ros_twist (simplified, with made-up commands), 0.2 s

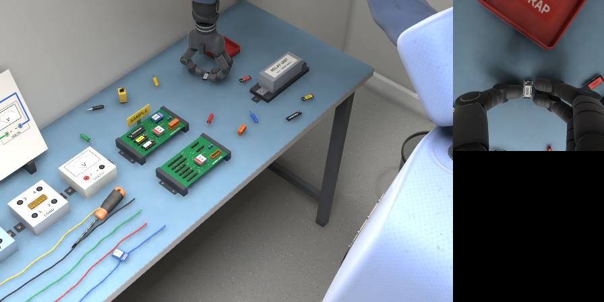R 954 -405 9, 0 -1 -100, -90 -44 0, 17, tips 0 -21 159, 15 19 160, -15 19 160. Base. Camera -119 744 1373, 44 -51 -74, -75 -66 1

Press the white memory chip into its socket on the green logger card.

twist: {linear: {x: -0.001, y: 0.000, z: 0.002}, angular: {x: 0.00, y: 0.00, z: 0.00}}
gripper: {position: 0.016}
thumb: {thumb_x: 0.000, thumb_y: 0.010, thumb_z: 0.004}
index: {index_x: 0.000, index_y: -0.013, index_z: 0.000}
middle: {middle_x: 0.000, middle_y: -0.014, middle_z: -0.003}
cmd_vel: {linear: {x: 0.000, y: 0.000}, angular: {z: 0.00}}
